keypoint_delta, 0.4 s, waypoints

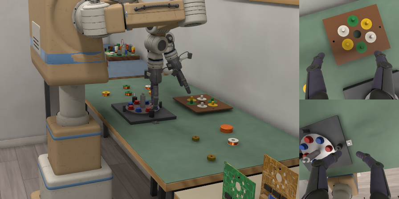R 31 459 1438, 0 100 8, 10 8 -99, 37, tips 0 -27 146, 0 26 147. L 172 464 1707, 42 91 1, 14 -5 -99, 126, tips 0 75 146, 0 -74 146. Base. Camera 543, 1 30 96, 100 -3 0

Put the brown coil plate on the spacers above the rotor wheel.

R569522386519494519568492525t500500500i500500500 L564523481488493481561479483t500500500i500500500 B500500500
